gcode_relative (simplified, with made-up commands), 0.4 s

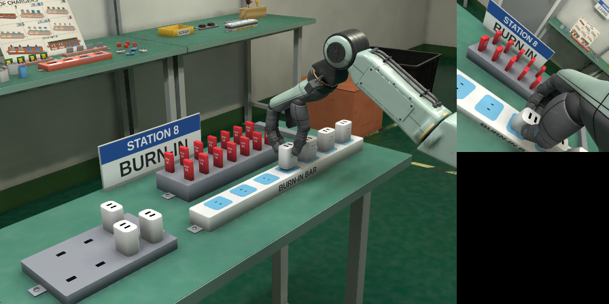R 488 -109 88, 0 0 -100, 95 -32 0, 24, tips 20 36 149, 31 79 150, 9 78 150, -13 51 68. Camera 119 976 540, 40 -84 -38, -91 -42 -3

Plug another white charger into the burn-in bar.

G91 G1 X0.3 Y0.0 Z-9.9 A0.0 B-0.2 C0.0 S9.1
